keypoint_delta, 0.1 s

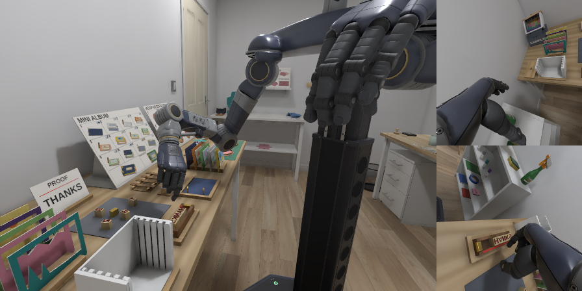R -128 297 575, -19 98 -11, 46 -1 -89, 18, tips 15 24 124, 15 70 125, 7 44 74, -10 40 66, -22 39 60. L 152 25 264, 0 100 0, 84 0 55, 96, tips 15 12 123, 21 -106 124, 4 -106 125, -13 -107 122, -28 -104 102. Base. Camera 384, 0 26 97, 100 -2 0

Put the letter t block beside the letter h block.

R482497498518503523504503508t500500500i500499500m500500500r500500500l500500500 L500500500500500500500500500 B500500500
